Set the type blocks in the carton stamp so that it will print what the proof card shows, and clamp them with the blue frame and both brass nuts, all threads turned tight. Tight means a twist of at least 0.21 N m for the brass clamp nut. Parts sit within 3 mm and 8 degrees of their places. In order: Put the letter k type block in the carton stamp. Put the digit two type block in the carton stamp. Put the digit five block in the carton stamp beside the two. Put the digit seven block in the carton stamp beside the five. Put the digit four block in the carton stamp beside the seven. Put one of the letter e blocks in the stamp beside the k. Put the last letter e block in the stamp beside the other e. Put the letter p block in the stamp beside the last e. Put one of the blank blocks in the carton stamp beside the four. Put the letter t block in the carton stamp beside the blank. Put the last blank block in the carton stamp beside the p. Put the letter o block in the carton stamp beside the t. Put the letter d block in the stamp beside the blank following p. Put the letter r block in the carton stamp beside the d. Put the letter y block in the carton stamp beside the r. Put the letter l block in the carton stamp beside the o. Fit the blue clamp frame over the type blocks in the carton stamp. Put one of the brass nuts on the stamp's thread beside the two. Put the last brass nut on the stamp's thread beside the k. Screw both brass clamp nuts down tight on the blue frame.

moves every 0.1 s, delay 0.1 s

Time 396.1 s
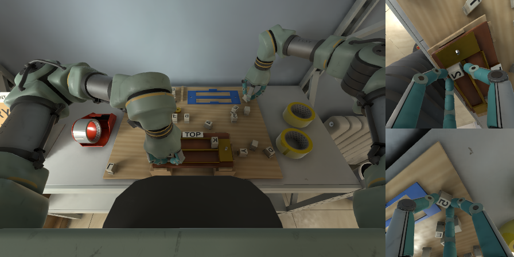C554 R565620382500600499546500411019t500468647i508505647m492505646e594546319 L482605302501600501501499600028t500540646i512493646m488493647e418558325 E500554

hold
hold
R499490498 L499490498
R498481497 L499481500500499500500
R492471491501502500500 L495473511500496499500e491484497
R484467481500503500500 L491473524500492499500e481485494
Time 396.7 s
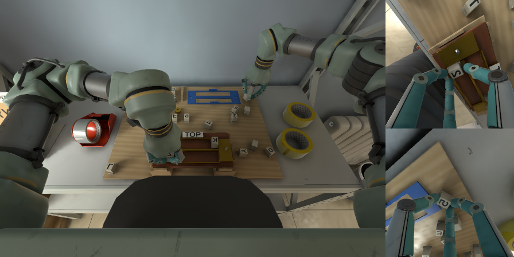C554 R565618382500600500546500411019t500468647i508505646m492505646e594545318 L482603301501600501501499600028t500539646i512493646m488493647e418556325 E500554

R471469468500504500500 L484482542500486499500
R460475457500506500500 L479494557500481498500
R453480450500507500500 L475503566501476498500
R451484447500508500500 L474508570501473498500
R451485447499509500500 L474510570501470498500
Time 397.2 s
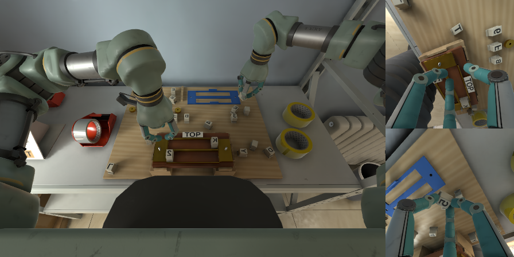C554 R553607370500600500540501408019t500468647i508505646m492505646e598537316 L476597319502600501480500598028t500539646i512493646m488493647e407553321 E500554

R452486446499510500500 L475511570502468498500
R452485447499510500500 L475511570502466498500
R452485447499510500500 L475510570503465498500
R451485447499510500500 L475510570502465498500
R451486446499511500500 L476510570503465498500
